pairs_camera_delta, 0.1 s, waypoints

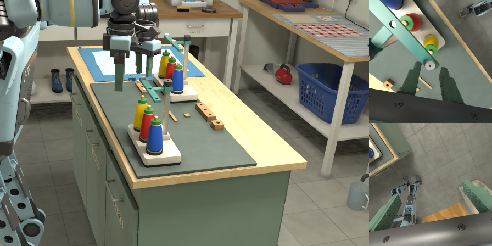R -168 -117 1407, -8 90 42, 7 43 -90, 110. L -144 -183 1926, -6 90 43, -81 -29 50, 33. Base. Camera 936, 8 -90 -42

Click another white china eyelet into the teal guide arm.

R: position x=-1 y=+0 z=+0 rotation rx=+0.1 ry=+0.1 rz=+0.0 | L: position x=-3 y=-22 z=+28 rotation rx=+0.1 ry=+0.3 rz=+0.4 | base forward=+0 left=-1 turn_left=+0.0
